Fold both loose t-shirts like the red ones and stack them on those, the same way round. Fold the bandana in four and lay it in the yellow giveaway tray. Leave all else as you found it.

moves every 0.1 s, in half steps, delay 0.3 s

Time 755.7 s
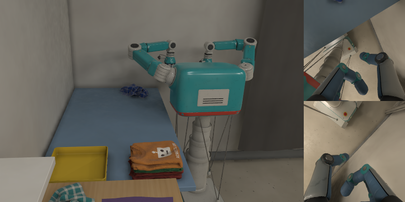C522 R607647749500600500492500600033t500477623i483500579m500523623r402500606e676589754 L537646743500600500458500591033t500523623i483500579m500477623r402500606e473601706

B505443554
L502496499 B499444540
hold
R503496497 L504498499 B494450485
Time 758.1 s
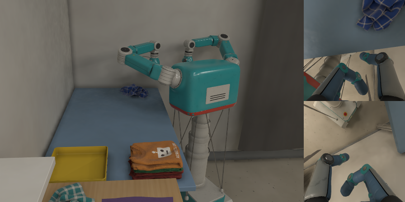C522 R576647759500600500461500592033t500477623i483500579m500523623r402500606e643589784 L511646731500600500432500573033t500523623i483500579m500477623r402500606e463601678

L503498501 B502462526
B502462529
B502463531
B501464528
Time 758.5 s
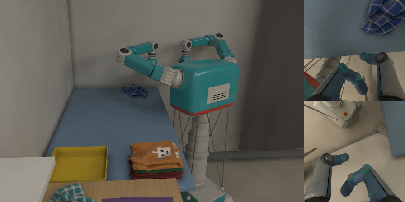C522 R570647759500600500455500589033t500477623i483500579m500523623r402500606e636589789 L507646727500600500427500569033t500523623i483500579m500477623r402500606e463601671

B501465525
B501466521
B501466518
B501467518
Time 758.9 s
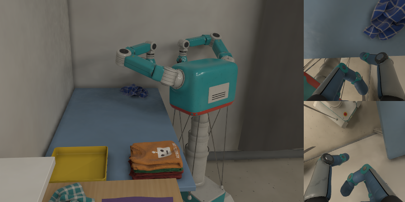C522 R565647759500600500450500587033t500477623i483500579m500523623r402500606e629589792 L504646724500600500424500565033t500523623i483500579m500477623r402500606e462601666

B500467516
B500468515
B499469508
B499469505
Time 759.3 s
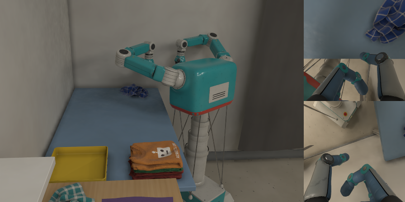C522 R561647759500600500447500585033t500477623i483500579m500523623r402500606e623589795 L502646722500600500421500562033t500523623i483500579m500477623r402500606e463601661

B499470502
hold
hold
B500500500
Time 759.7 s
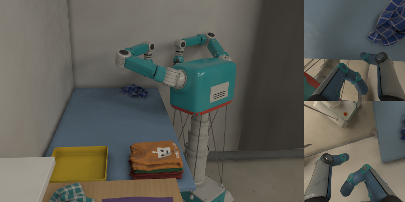C522 R559647759500600500445500583033t500477623i483500579m500523623r402500606e621589796 L500646720500600500420500559033t500523623i483500579m500477623r402500606e463601659

hold
hold
hold
hold
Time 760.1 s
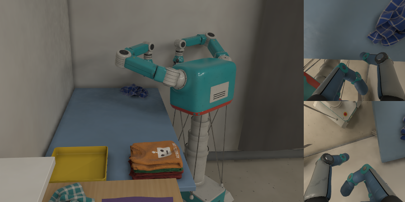C522 R558647759500600500444500583033t500477623i483500579m500523623r402500606e620589796 L500646720500600500419500559033t500523623i483500579m500477623r402500606e463601659

hold
hold
hold
hold
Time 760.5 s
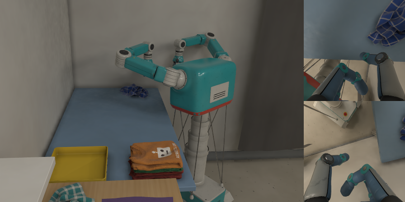C522 R558647759500600500444500583033t500477623i483500579m500523623r402500606e620589796 L500646720500600500419500559033t500523623i483500579m500477623r402500606e463601659

hold
hold
hold
hold
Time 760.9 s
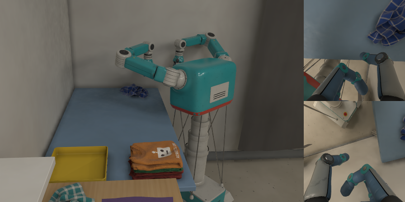C522 R559647759500600500445500583033t500477623i483500579m500523623r402500606e621589796 L500646720500600500420500559033t500523623i483500579m500477623r402500606e463601659

hold
hold
R490502497 L495502508502500499500
R480506497 L486506520
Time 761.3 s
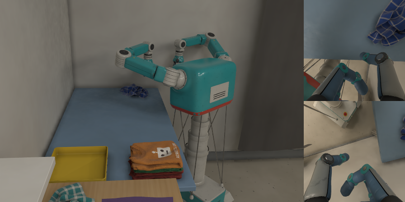C522 R559647759500600500445500583033t500477623i483500579m500523623r402500606e621589796 L500646720500600500420500559033t500523623i483500579m500477623r402500606e463601659

R469510497 L479508530503502497500
R463512497 L477510535505502496500
R458514497 L474512538507500497500
R454514497 L469514542507500497500
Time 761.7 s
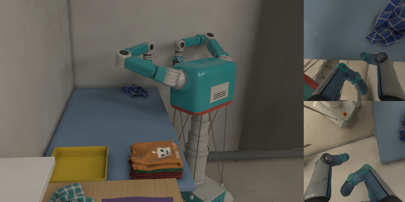C522 R556648758500600500445500583033t500477623i483500579m500523623r402500606e618589796 L499647722501600501420500560033t500523623i483500579m500477623r402500606e463602660

R449516496 L467516547507502495500
R451516495 L469516547505502496500
R469510497 L480508527504502499500
L495500508
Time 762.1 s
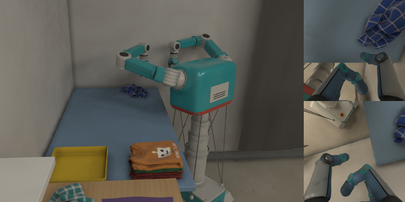C522 R547651758500600500445500583033t500477623i483500579m500523623r402500606e610592794 L493650731504600505420500560033t500523623i483500579m500477623r402500606e463606663

hold
hold
R478506498500502500500 L486504520504500499500
R454514497 L471512541507500497500
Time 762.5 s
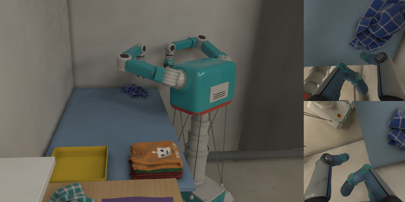C522 R540654758500600500445500583033t500477623i483500579m500523623r402500606e604594792 L488652737506600507421500561033t500523623i483500579m500477623r402500606e464609665

R447516495 L467516547507500495500e509514524
R451516495 L468514545505500496500e512510525
R458514497 L473510541506502498500e512510525
R463512497 L475510535506502498500e511512524
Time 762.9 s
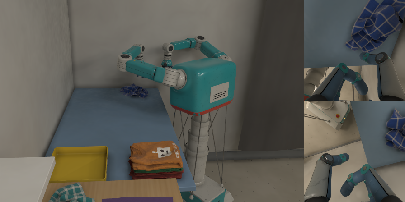C522 R534656758500600500445500584033t500477623i483500579m500523623r402500606e597596789 L484654743508599510421500561033t500523623i483500579m500477623r402500606e465611669

R467510498 L479510530506500498500e509510518
R475506497 L485506523504500499500
R486502497 L492502512
hold
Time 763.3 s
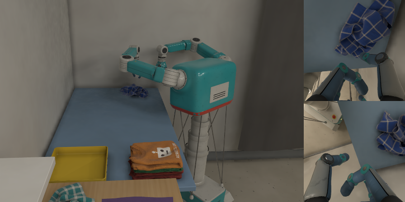C522 R524660757500600500445500584033t500477623i483500579m500523623r402500606e590599785 L478657752511598514422500562033t500523623i483500579m500477623r402500606e468613674

R502498499 L502496499
hold
hold
hold
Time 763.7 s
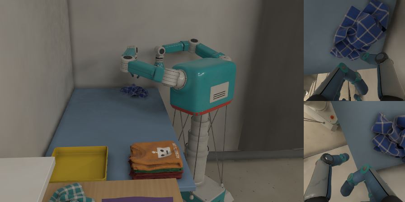C522 R521661757500600500445500584033t500477623i483500579m500523623r402500606e588600784 L477658755511598515422500562033t500523623i483500579m500477623r402500606e468614675

R499496498
hold
hold
R502496499
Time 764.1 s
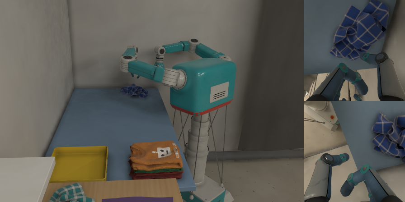C522 R522661757500600500445500584033t500477623i483500579m500523623r402500606e589600784 L477658755511598515422500562033t500523623i483500579m500477623r402500606e468614675

hold
hold
B500500505
B500500519
